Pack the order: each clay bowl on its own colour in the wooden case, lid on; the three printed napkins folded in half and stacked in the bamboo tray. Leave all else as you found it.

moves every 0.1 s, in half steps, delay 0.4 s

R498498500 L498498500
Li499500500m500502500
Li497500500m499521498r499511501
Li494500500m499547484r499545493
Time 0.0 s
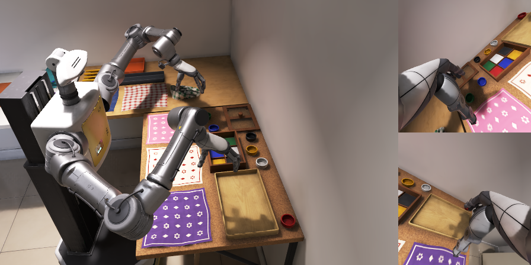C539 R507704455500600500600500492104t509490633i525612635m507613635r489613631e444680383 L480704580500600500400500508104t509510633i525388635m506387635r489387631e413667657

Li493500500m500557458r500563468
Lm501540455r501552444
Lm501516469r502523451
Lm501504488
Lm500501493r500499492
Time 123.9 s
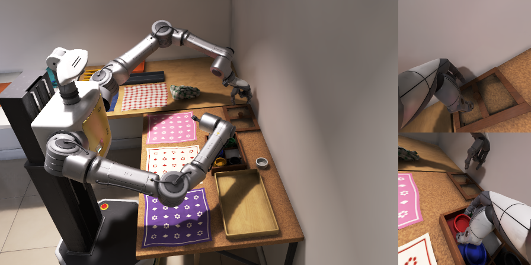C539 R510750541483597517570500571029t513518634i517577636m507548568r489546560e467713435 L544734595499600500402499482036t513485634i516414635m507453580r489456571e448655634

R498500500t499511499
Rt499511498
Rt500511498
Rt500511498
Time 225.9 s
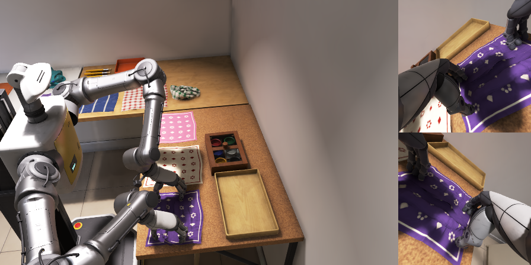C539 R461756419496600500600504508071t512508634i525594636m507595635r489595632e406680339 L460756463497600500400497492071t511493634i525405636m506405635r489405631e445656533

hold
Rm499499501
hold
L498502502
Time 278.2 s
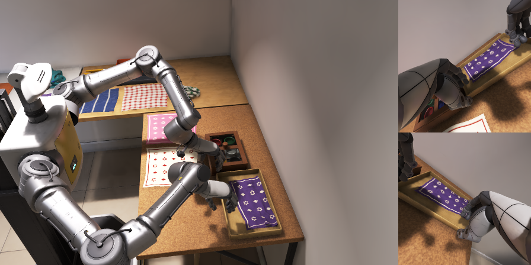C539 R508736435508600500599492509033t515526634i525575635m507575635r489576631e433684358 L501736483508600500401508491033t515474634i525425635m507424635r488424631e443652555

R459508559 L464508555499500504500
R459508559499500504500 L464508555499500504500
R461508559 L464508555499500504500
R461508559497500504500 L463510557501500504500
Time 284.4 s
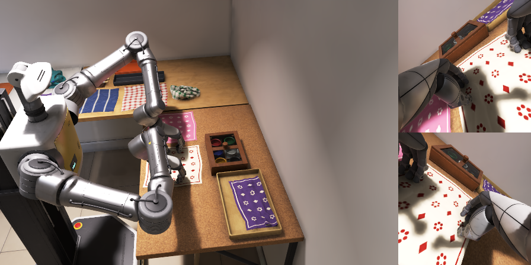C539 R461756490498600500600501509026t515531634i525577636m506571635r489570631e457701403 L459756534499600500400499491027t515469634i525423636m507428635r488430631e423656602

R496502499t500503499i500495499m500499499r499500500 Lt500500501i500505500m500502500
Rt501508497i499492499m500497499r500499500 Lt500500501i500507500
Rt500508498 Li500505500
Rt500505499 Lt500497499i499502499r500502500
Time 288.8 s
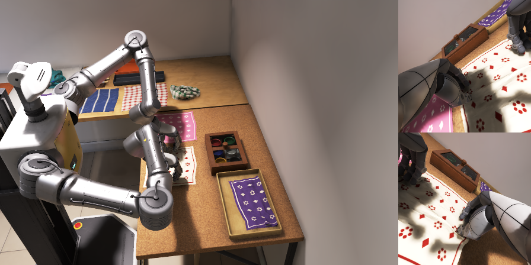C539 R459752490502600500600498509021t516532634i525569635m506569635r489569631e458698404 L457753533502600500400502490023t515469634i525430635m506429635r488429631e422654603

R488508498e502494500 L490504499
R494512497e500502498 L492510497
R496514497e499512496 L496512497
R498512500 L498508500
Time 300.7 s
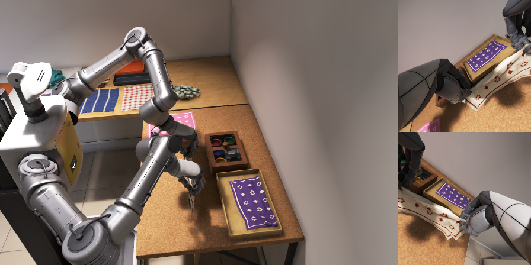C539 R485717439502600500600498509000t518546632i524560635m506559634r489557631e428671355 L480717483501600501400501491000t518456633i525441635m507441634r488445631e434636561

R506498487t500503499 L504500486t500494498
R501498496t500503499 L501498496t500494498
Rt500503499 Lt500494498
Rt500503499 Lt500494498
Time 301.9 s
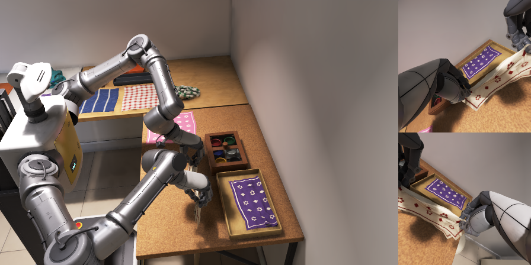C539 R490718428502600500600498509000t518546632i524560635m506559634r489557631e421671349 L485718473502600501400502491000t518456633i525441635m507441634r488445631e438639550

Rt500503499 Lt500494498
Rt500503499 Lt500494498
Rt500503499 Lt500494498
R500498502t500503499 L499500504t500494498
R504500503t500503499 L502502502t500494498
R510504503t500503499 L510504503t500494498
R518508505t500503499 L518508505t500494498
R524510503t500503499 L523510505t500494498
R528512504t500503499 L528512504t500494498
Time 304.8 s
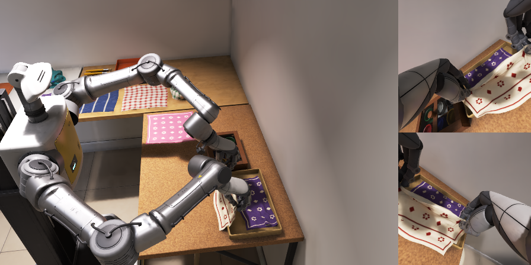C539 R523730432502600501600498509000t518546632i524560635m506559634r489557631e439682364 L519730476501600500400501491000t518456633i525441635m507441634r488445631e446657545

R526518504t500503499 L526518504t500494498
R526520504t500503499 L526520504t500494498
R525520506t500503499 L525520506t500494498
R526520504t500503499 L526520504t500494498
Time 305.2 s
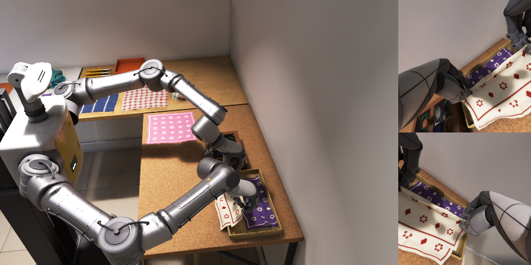C539 R530734433502600501600498509000t518546632i524560635m506559634r489557631e442685368 L525734477501600500400501491000t518456633i525441635m507441634r488445631e447663543

R526520504t500503499 L524522503t500494498
R526520504t500503499 L524522503t500494498
R523522505t500503499 L523522505t500494498
R524522503t500503499 L523522505t500494498
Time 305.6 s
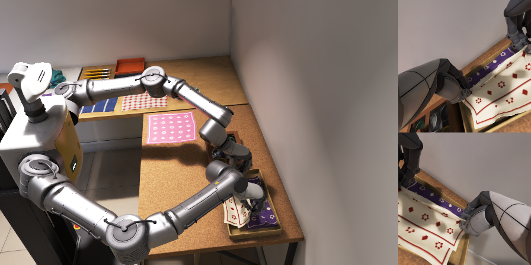C539 R536739433502600501600498509000t518546632i524560635m506559634r489557631e445688372 L532739478501600500400501491000t518456633i525441635m507441634r488445631e448669539

R523522505t500503499 L523522505t500494498
R522520503t500503499 L522524503t500494498
R519520505t500503499 L520522503t500494498
R518518503t500503499 L516518502t500494498
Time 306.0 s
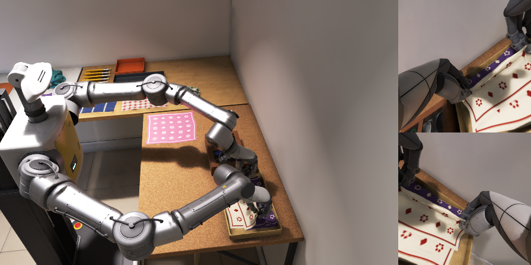C539 R542744434502600501600498509000t518546632i524560635m506559634r489557631e448691377 L538744478501600500400501491000t518456633i525441635m507441634r488445631e449675535

R514514504t500503499 L512514504t500494498
R508506503t500503499 L507506505t500494498
R502502502t500503499 L499502504t500494498
Rt500503499 Lt500494498
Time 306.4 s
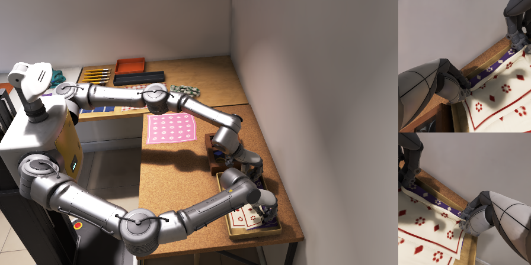C539 R548749434502600501600498509000t518546632i524560635m506559634r489557631e450694382 L543749479501600500400501491000t518456633i525441635m507441634r488445631e448682529

Rt500503499 Lt500494498
Rt500503499 Lt500494498
Rt500503499 L496498501t500494498
Rt500503499 Lt500494498
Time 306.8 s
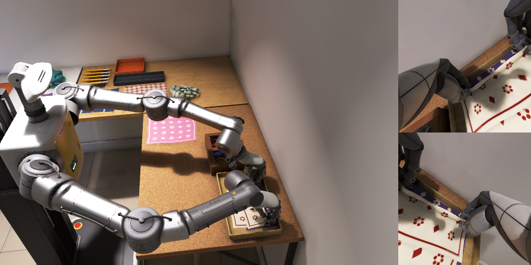C539 R550752435502600501600498509000t518546632i524560635m506559634r489557631e451696384 L546752479501600500400501491000t518456633i525441635m507441634r488445631e448686525

Rt500503499 Lt500494498
Rt500503499 L493496503t500494498
R498494502t500503499 L493494503t500494498
R498488502t500503499 L495492503t500494498
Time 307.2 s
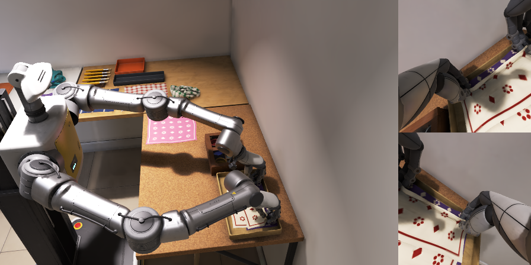C539 R550752435502600501600498509000t518546632i524560635m506559634r489557631e451696384 L546752479502600500400502491000t518456633i525441635m507441634r488445631e448686525

R498482502t500503499 L495488503t500494498
R497476504t500503499 L494486501t500494498
R497470504t500503499 L492482503t500494498
R497468504t500503499 L490482503t500494498
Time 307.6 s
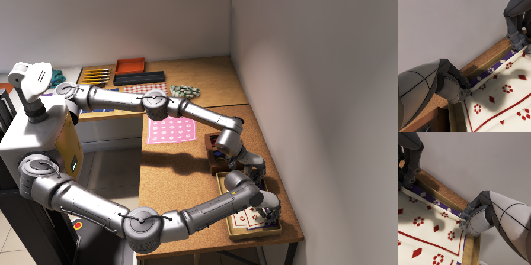C539 R550751435502600501600498509000t518546632i524560635m506559634r489557631e451696384 L546752479502600500400502491000t518456633i525441635m507441634r488445631e448686525

R492468503498500502500t500503499 L488482502t500494498
R486470502t500503499 L486484502t500494498
R479474503t500503499 L484484502t500494498
R473480502t500503499 L482486501t500494498
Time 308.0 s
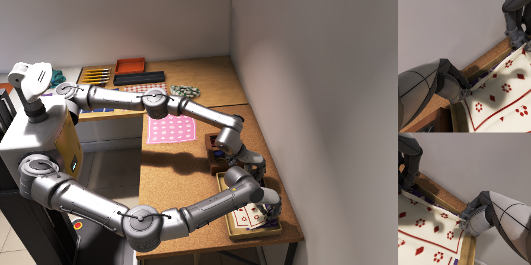C539 R551746435502600501600498509000t518546632i524560635m506559634r489557631e451693384 L546749479502600500400502491000t518456633i525441635m507441634r488445631e448684526

R471482502t500503499 L482488501t500494498
R471482502t500503499 L481488503t500494498
R473482502t500503499 L481486503t500494498
R471482504t500503499 L481486503t500494498
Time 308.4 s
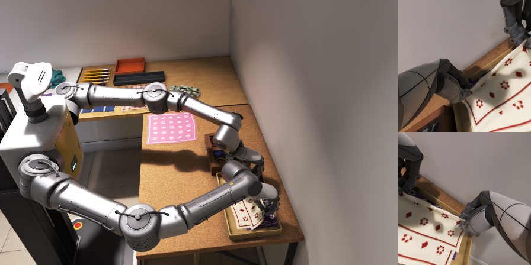C539 R547741435501600500600499509000t518546632i524560635m506559634r489557631e451690382 L543746479502600500400502491000t518456633i525441635m507441634r488445631e448681529

R471484504t500503499 L483488504t500494498
R469486504t500503499 L482490501t500494498
R469488502t500503499 L484488502t500494498
R469488502t500503499 L484488502t500494498
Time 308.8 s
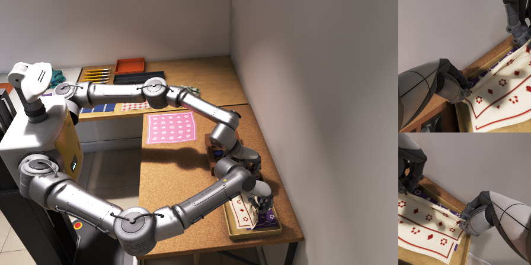C539 R542738435502600500600498508000t518546632i524560635m506559634r489557631e448688378 L540744479502600500400502491000t518456633i525441635m507441634r488445631e449677533

R473488502t500503499 L484490502t500494498
R477490503t500503499 L485492504t500494498
R483494504t500503499 L490494503t500494498
R490494503t500503499 L492496501t500494498
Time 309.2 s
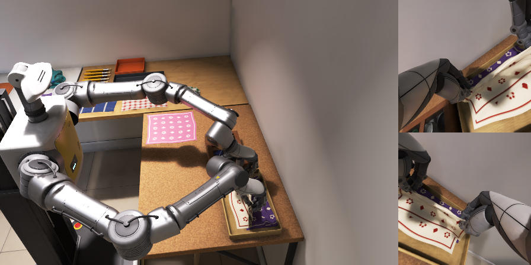C539 R536735435502600500600498509000t518546632i524560635m506559634r489557631e446686374 L537742479502600500400502491000t518456633i525441635m507441634r488445631e449674536

R494496501t500503499 L496496501t500494498
Rt500503499 Lt500494498
Rt500503499 Lt500494498
Rt500503499 Lt500494498
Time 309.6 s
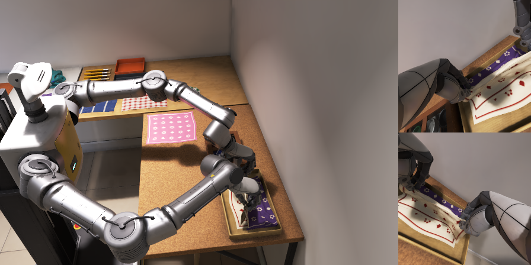C539 R532734436502600500600499509000t518546632i524560635m506559634r489557631e444684371 L535741479502600500400502491000t518456633i525441635m507441634r488445631e448671538

Rt500503499 L496498501t500494498
Rt500503499 Lt500494498
R496496501t500503499 L494496501t500494498
R496494501t500503499 L492492503t500494498
R494492501t500503499 L488486502t500494498
R492492501t500503499 L484482502t500494498
R490490501502498498500t500503499 L482478501t500494498
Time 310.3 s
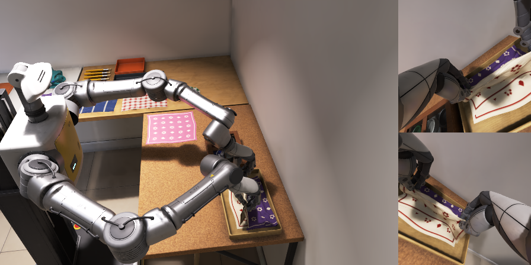C539 R531734435501600500600499509000t518546632i524560635m506559634r489557631e444684371 L535741479502600500400502491000t518456633i525441635m507441634r488445631e448671538

R490490499t500503499 L480478501t500494498
R490492499t500503499 L478478501t500494498
R488492498t500503499 L475478502t500494498
R488492498t500503499 L475480502t500494498
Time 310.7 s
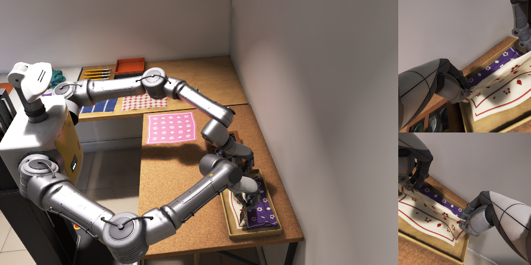C539 R531733435501600500600499509000t518546632i524560635m506559634r489557631e443684370 L533739479502600500400502491000t518456633i525441635m507441634r488445631e448669540

R488492498t500503499 L474484500t500494498
R488494500t500503499 L476486500t500494498
R490496501t500503499 L478488501t500494498
R494496501t500503499 L484492502t500494498
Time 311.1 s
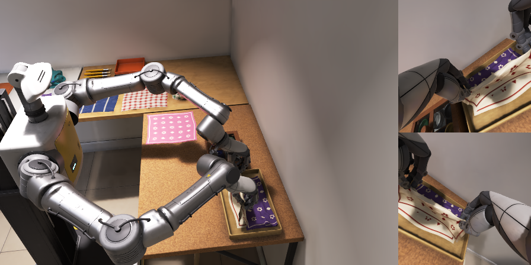C539 R529731435502600501600498509000t518546632i524560635m506559634r489557631e442683368 L529734479502600500400502491000t518456633i525441635m507441634r488445631e447664543

R496496499t500503499 L490494501500500502500t500494498
Rt500503499 Lt500494498
R496498501t500503499 Lt500494498
Rt500503499 Lt500494498
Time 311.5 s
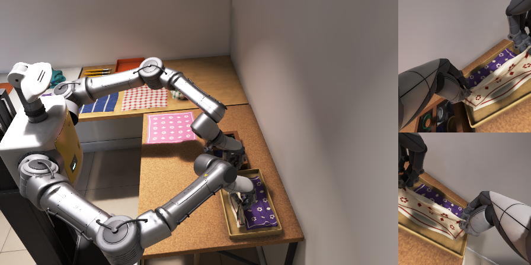C539 R527731434502600501600498510000t518546632i524560635m506559634r489557631e441682367 L524731478502600500400502491000t518456633i525441635m507441634r488445631e446660545

Rt500503499 Lt500494498
Rt500503499 Lt500494498
Rt500503499 Lt500494498
Rt500503499 Lt500494498
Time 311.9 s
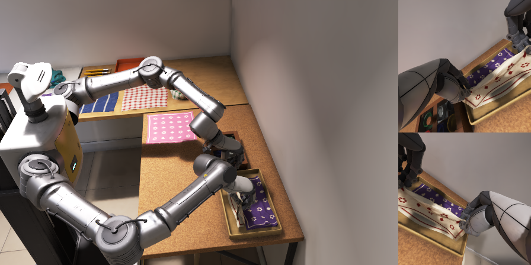C539 R527730434502600501600498509000t518546632i524560635m506559634r489557631e441682367 L523731478501600500400501491000t518456633i525441635m507441634r488445631e446660545

Rt500503499 Lt500494498
Rt500503499 Lt500494498
R500500502t500503499 L497502504t500494498
R500504502t500503499 L500506502t500494498
R500510502t500503499 L502510502500500498500t500494498
R502516500498502500500t500503499 L504514503t500494498
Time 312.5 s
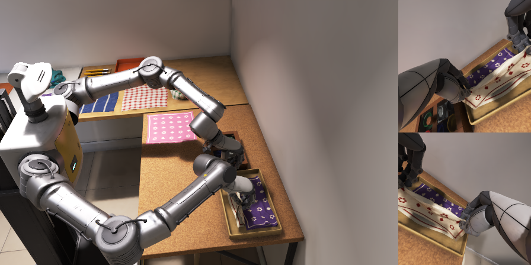C539 R526730434502600501600498509000t518546632i524560635m506559634r489557631e441682367 L523731478501600500400501491000t518456633i525441635m507441634r488445631e446660545

R504518501t500503499 L508516501t500494498
R508518503t500503499 L512516502t500494498
R512518504t500503499 L514514502t500494498
R514516502t500503499 L518514503t500494498
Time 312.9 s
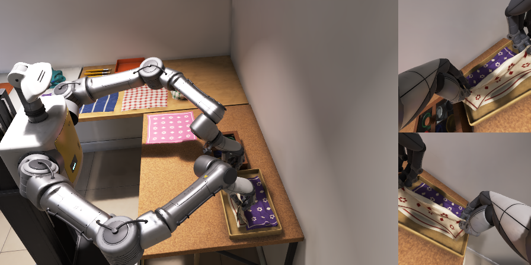C539 R527732434502600500600498509000t518546632i524560635m506559634r489557631e441683367 L524733478502600500400502491000t518456633i525441635m507441634r488445631e446661545

R516514500t500503499 L518514503t500494498
R518512503t500503499 L516514502t500494498
R518512503t500503499 L516512502t500494498
R516514502t500503499 L518512503t500494498
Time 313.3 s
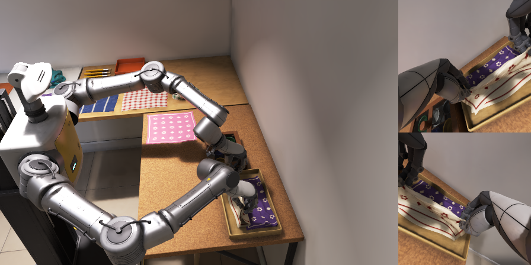C539 R529737434502600500600498509000t518546632i524560635m506559634r489557631e442685369 L527737479502600500400502491000t518456633i525441635m507441634r488445631e447664543

R516514502t500503499 L518514503t500494498
R516514502t500503499 L516514502t500494498
R516512502t500503499 L516514504t500494498
R516512502t500503499 L516514502t500494498
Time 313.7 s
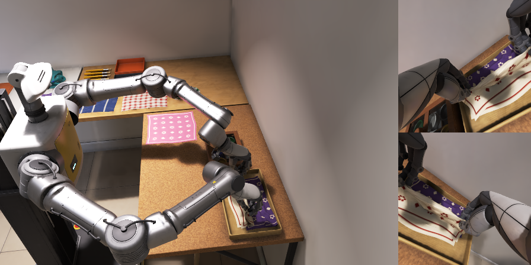C539 R534740434502600500600498509000t518546632i524560635m506559634r489557631e444687371 L531740479502600500400502491000t518456633i525441635m507441634r488445631e448668541

R518514503t500503499 L518514503t500494498
R518514503t500503499 L518514503t500494498
R516512502t500503499 L516514502t500494498
R516512502t500503499 L516514502t500494498
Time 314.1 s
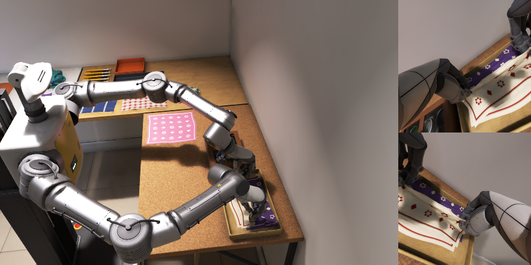C539 R538744434502600500600498509000t518546632i524560635m506559634r489557631e446689374 L536744479502600500400502491000t518456633i525441635m507441634r488445631e449673538

R516514502t500503499 L514514502t500494498
R516514502t500503499 L514512502t500494498
R514510502t500503499 L514512502t500494498
R510508501t500503499 L510510503t500494498
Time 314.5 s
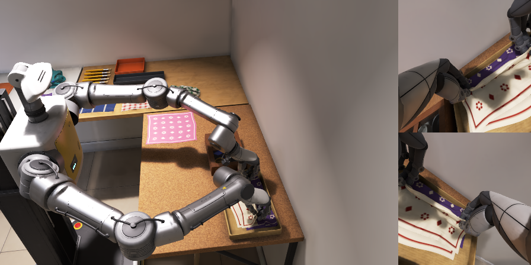C539 R542747435501600500600499509000t518546632i524560635m506559634r489557631e448692377 L540747479501600500400501491000t518456633i525441635m507441634r488445631e449678534

R506504503t500503499 L504506503t500494498
R504502503t500503499 L501500504t500494498
Rt500503499 Lt500494498
R498498502t500503499 L496498501t500494498
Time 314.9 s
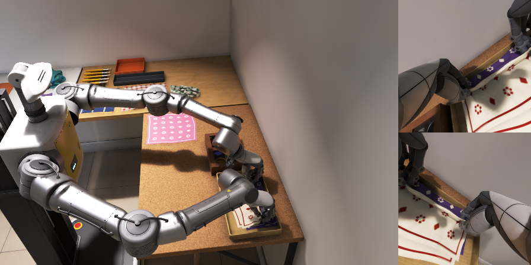C539 R546751435502600500600498509000t518546632i524560635m506559634r489557631e449694380 L544751479501600500400501491000t518456633i525441635m507441634r488445631e448683529

Rt500503499 Lt500494498
Rt500503499 Lt500494498
Rt500503499 Lt500494498
Rt500503499 Lt500494498
Rt500503499 L493496503t500494498
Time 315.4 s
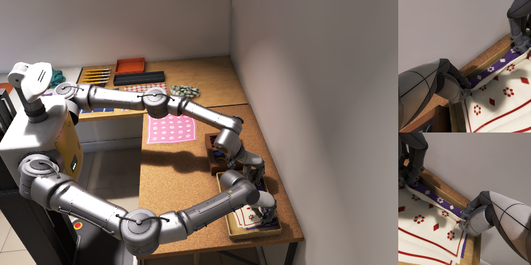C539 R547752435502600500600498509000t518546632i524560635m506559634r489557631e450694382 L545752479502600500400502491000t518456633i525441635m507441634r488445631e448685527

Rt500503499 Lt500494498
Rt500503499 Lt500494498
Rt500503499 Lt500494498
Rt500503499 Lt500494498
Rt500503499 Lt500494498
R498498502500500502500t500503499 L496498501500500502500t500494498
R500498502499500506500t500503499 L498500502499500506500t500494498
R500500502499500508500t500503499 L498500502499500508500t500494498
R500500502501500510500t500503499 L497502504499500508500t500494498
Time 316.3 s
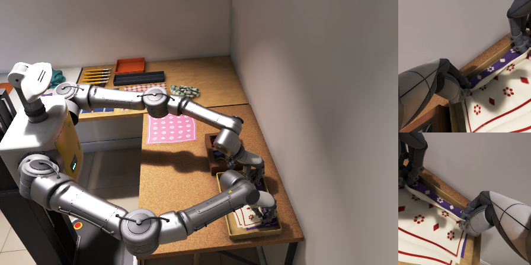C539 R547752435502600500600498509000t518546632i524560635m506559634r489557631e450694381 L545752479502600500400502491000t518456633i525441635m507441634r488445631e448684528

Rt499501500i500498499m500501500r500502500 L495500503499500506500t500496499i499503499m500501500r500499500
R497498504500500502500t499495501i500502500m500504501r500506500 Lt499503500i500497499m500496500r500493500
Rt498489502i500506501m500507501r500509500 Lt498509501i500493500m500492501r500492499
Rt498489502i500507501m500507501r500509500 Lt498511501i500492501m500492501r500491500
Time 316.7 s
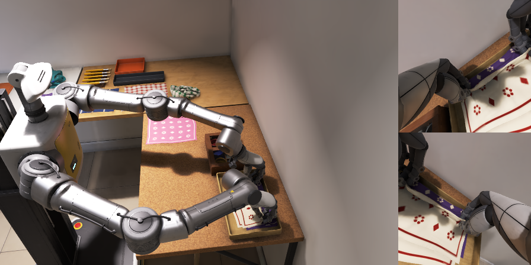C539 R547752435498600500600502509000t518546632i524560635m506559634r489557631e451694383 L545752479498600500400498491000t518456633i525441635m507441634r488445631e448687524

Li500494501r500493500
hold
hold
hold
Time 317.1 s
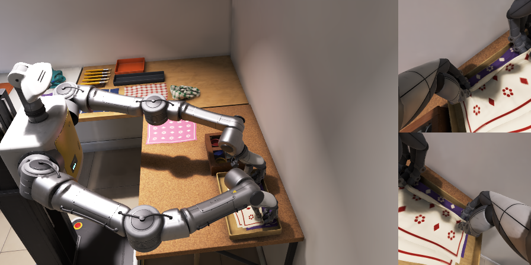C539 R547752435495600500599505509006t517541633i525562635m506563635r489562631e452695385 L545752479495600499401495491005t517459633i525438634m507437635r488439631e447688521

hold
hold
hold
hold
R502496500500500498500 L495496503
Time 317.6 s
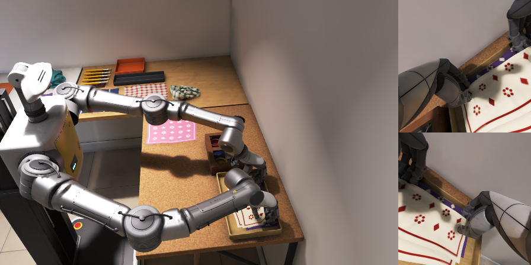C539 R547752435495600500599505509017t516534635i525567635m506568636r489568631e452695385 L545752479495600500401495491018t516467634i525432635m507432636r488432631e447688521

R506494501501500496500 L501494504501500496500
R508492503499500494500 L503492505501500494500
R512488504499500492500 L505488505499500492500
R512484504501500492500 L505486505499500490500
R512480504501500490500 L507480505501500490500
R508476501499500490500 L505474505501500490500
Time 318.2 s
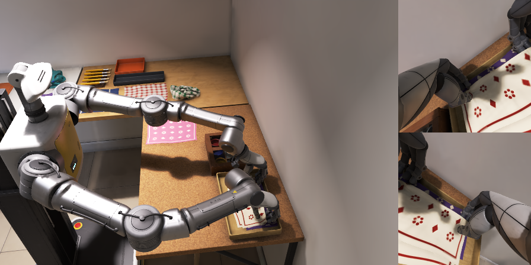C539 R548752435497600500600503509017t516534635i525567635m506568636r489568631e452695385 L547752479497600500400497491017t516467634i525432635m506434635r488432631e446689519

R504472501499500490500 L500472502499500490500
R498470502501500492500 L495470505499500492500
R493470503501500494500 L490470503499500494500
R488472502 L484472502
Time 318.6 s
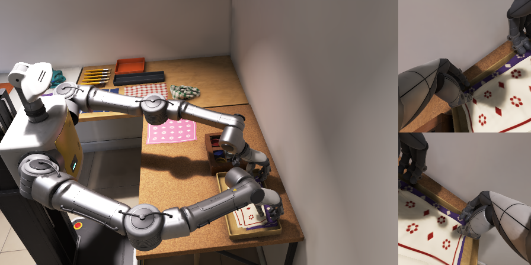C539 R552749436503600500600497509017t516534635i525567635m506568636r489568631e452694385 L550749480503600500400503491018t516467634i525432635m507432636r488432631e447687520

R482476499500500498500 L478476501
R484484500 L482484501
R492492501
L495498503
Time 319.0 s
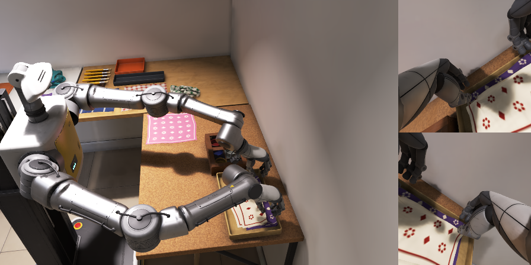C539 R552743435508600501599492509017t516534635i525567635m506568636r489568631e451691383 L550743480509600500401509491018t516467634i525432635m507432636r488432631e448682526

hold
hold
R490496503 L489494504
R481494503 L479492505
